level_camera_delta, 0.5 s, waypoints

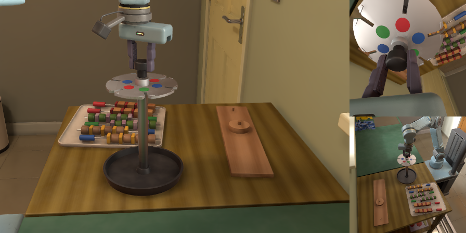R -79 235 775, 0 100 0, -91 0 42, 30. Base. Camera 510, 1 42 91, 100 -2 0

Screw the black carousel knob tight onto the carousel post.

R512500508500617499470 B500500500
